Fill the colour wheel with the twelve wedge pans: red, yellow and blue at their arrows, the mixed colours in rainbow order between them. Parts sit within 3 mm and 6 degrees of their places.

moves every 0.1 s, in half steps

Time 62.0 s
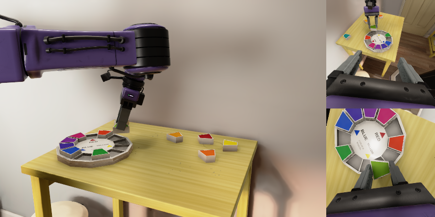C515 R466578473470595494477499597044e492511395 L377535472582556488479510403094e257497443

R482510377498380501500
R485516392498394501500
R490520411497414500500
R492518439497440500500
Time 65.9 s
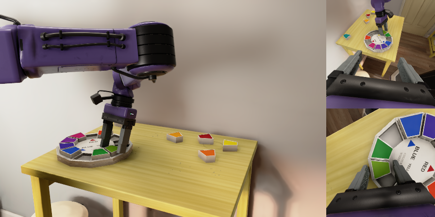C515 R463589452481595474421500561062e495511389 L377535472582556488479510403094e257497443

R500468500
R506458495498506501500
R523458483497520502500
R548466470498540504500
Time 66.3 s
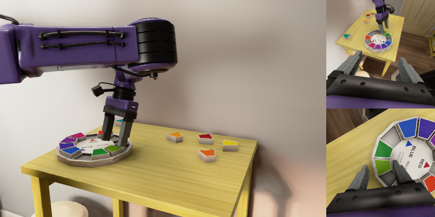C515 R465582451479594475425500566062e495509387 L377535472582556488479510403094e257497443

R579480449496564505500
R604490436496584508500
R622498426494596509500
R629500423495602511500
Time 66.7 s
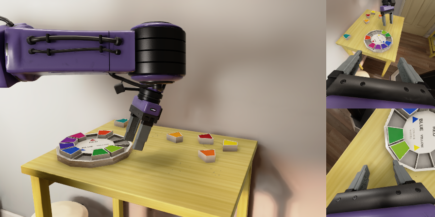C515 R482581441465593486462499593062e498511370 L377535472582556488479510403094e257497443

R633500420495606511500
R637498423498608511500
R637498423500606510500
R639498423501606512500
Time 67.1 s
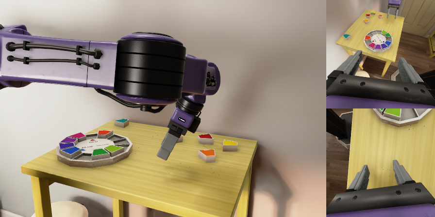C515 R504580429458590510522500597062e496514349 L377535472582556488479510403094e257497443

R641500425503606510500e471518417
R643500425505606511500e471514427
R645500424508606507500
R648498421509608506500
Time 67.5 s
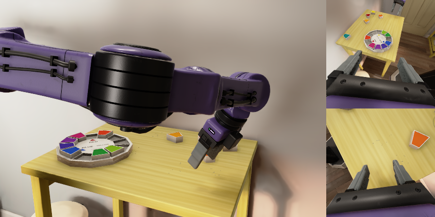C515 R528580417467587536574500567062e492517336 L377535472582556488479510403094e257497443

R651496422511608505500
R653498421511608505500
R654500420511606502500
R655500417510606500500
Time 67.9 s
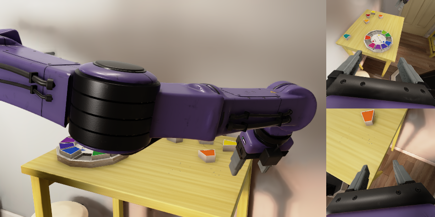C515 R553580404493584554599500512062e488522329 L377535472582556488479510403094e257497443

R653498415510606497500
R649498416510604497500
R638498421509596496500
R615498433508580494500
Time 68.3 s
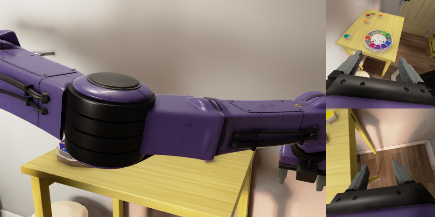C515 R577580390525581554590501456062e486525328 L377535472582556488479510403094e257497443

R581496455505556494500
R548496475502534496500e505494506
R523496491
R509498499499506498500
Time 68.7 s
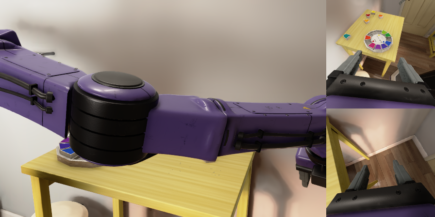C515 R585579385537579549579501439062e487525330 L377535472582556488480510403094e257497443

R503500500
hold
R500500500
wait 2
B500500502
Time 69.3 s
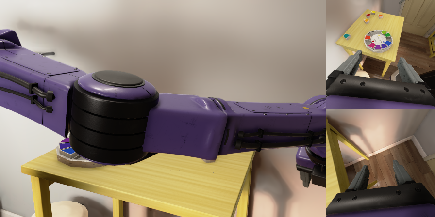C515 R586580385537579548579500439062e487525330 L377535472582556488480510403094e257497443

B500500512
B500500528
R498498504 B500500545
R498498507 L494500502 B500500558
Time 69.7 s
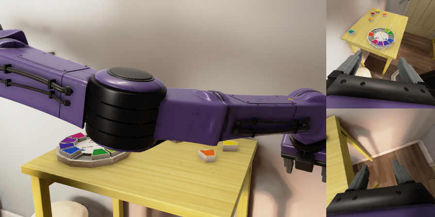C515 R583580407532579552585500447062e489525339 L367535473583556496489510401094e251497435

B500500566
R498498504 B500500569
B500500569
B500500565
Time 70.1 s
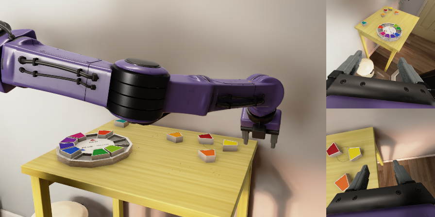C515 R568579452521579557594500465062e491525366 L343535472582556513509510401094e238497410

B500500556
B500500544
R500500497 B500500529
R502502496 L503500500 B500500513
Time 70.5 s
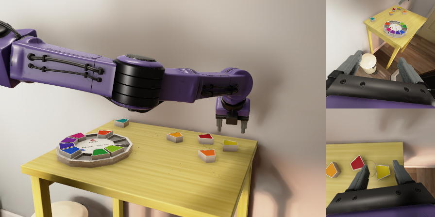C515 R556579475514579559597500477062e489525383 L330535469580556523521510403094e232497393

R505502494 L504500499
hold
hold
hold
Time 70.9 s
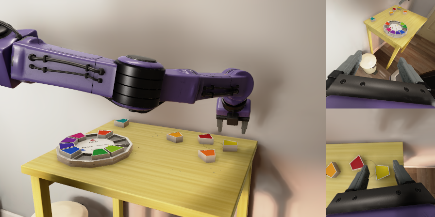C515 R557580474514579559597500477062e489525384 L331535469580556523521510403094e232497393

hold
R500506500
R500514500
R500526500
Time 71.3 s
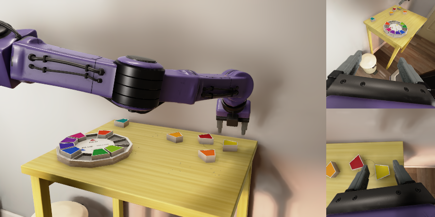C515 R557581474514579559597500477062e489525384 L331535469580556523521510403094e232497393

R498536501
R500542500
R500544500
R500538500
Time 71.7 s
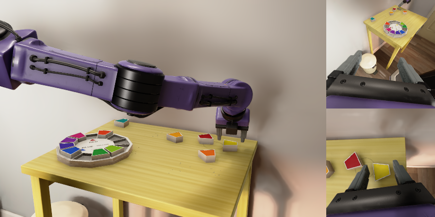C515 R557588474514579559597500477062e489527385 L331535469580556523521510403094e232497393

R500528500
hold
R499508498
hold
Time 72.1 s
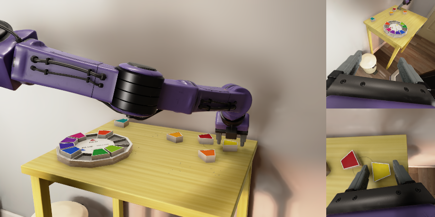C515 R556591474514579559597500477062e488529386 L331535469580556523521510403094e232497393

hold
hold
R500498500500500500477
hold
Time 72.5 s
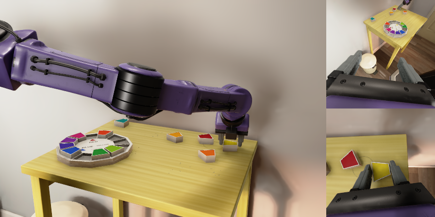C515 R556591474514579559597500477044e488529386 L331535469580556523521510403094e232497393

hold
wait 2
R500492500
R500480500
R500454500500502500500
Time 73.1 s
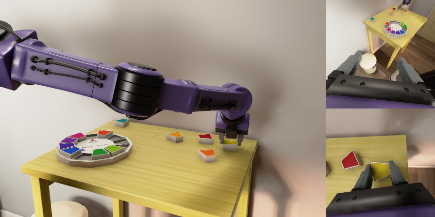C515 R557589474514579559597500477044e488528386 L331535469580556523521510403094e232497393

R494432499500504500500
R484428499500516500500
R472440496500532500500
R454462494500552500500e490494438
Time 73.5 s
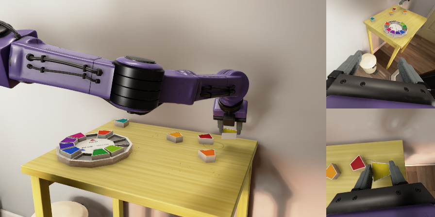C515 R555579474519580558595500469044e489525380 L331535469580556523521510403094e232497393

R438480493500570500500e485512442
R424490491500586500500e486510453
R415494488502600499500
R408496486502606499500
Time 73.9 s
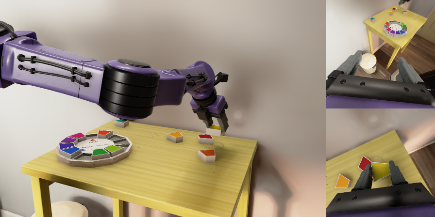C515 R543577472541580543573500432044e487525372 L331535469580556523521510403094e232497393

R403496482503610498500
R400498482502612499500
R396500479500612497500
R393502479499612498500
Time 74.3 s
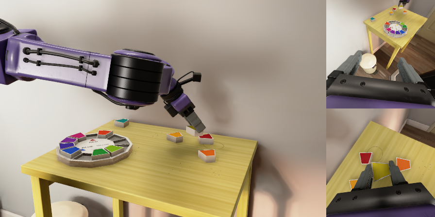C515 R527576469559579513520501402044e489521379 L331535469580556523521510403094e232497393

R389502477499612498500
R385500478498612501500
R382500477498612501500
R379500480498612501500
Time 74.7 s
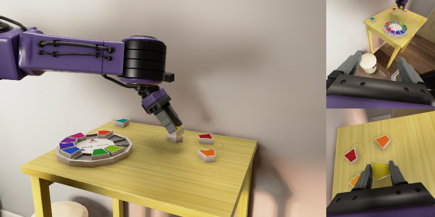C515 R509577466556579476459501409044e490516397 L331535469580556523521510403094e232497393

R377500481498612501500
R374500483498612501500
R373500486498612504500
R373504489498610504500
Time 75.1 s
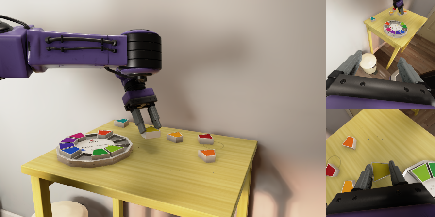C515 R489577463532579448414502450044e488514411 L331535469580556523521510403094e232497393

R375508492500608503500
R392514495500594503500
R413516497500576503500
R443516500500550503500
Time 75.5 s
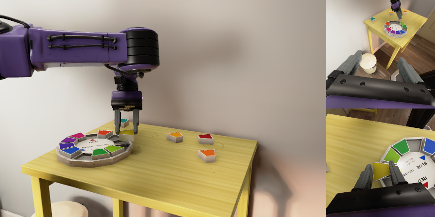C515 R471579461500580439400501501044e487513415 L331535469580556523521510403094e232497393

R468512501500530503500
hold
hold
hold
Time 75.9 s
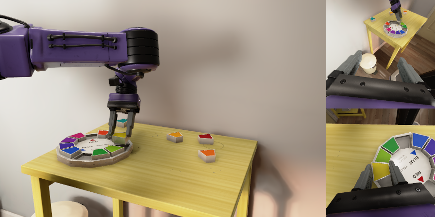C515 R468581461492579440401500514044e487513415 L331535469580556523521510403094e232497393

hold
hold
R500504500
R499508498
R499512498498498501500
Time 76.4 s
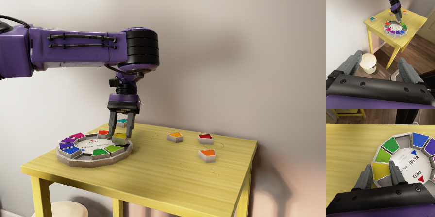C515 R468581461491579440401500514044e487513415 L331535469580556523521510403094e232497393

R500514500
R500516500
R500516500
R500514500
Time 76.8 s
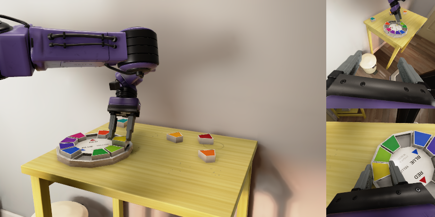C515 R467584461491579439401500513044e486513417 L331535469580556523521510403094e232497393

R500514500
R500514500
R500514500
R500514500
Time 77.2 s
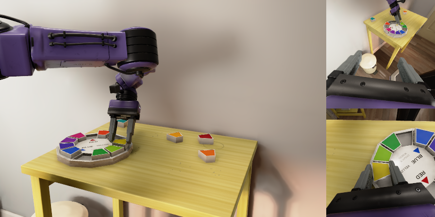C515 R468586461492579439401500513044e486513417 L331535469580556523521510403094e232497393

R500514500
hold
R500506500
R500500500
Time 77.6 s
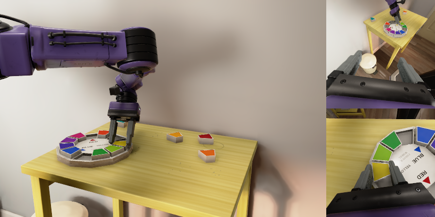C515 R467588461492579439401500513044e486513418 L331535469580556523521510403094e232497393

hold
hold
hold
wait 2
R500500500500500500518
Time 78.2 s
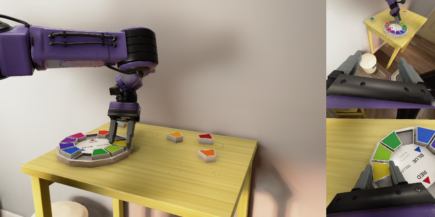C515 R467588461491579439401500513044e486513418 L331535469580556523521510403094e232497393

hold
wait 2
R499498498
R499494498
R500488500
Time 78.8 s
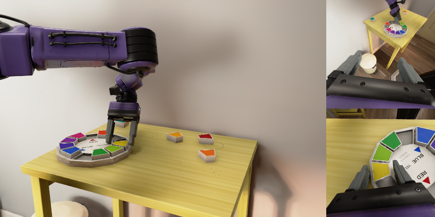C515 R467587461492579439401500513062e486513418 L331535469580556523521510403094e232497393

R500476500
R503462500500498500500
R511458505500486500500
R524464510500470500500
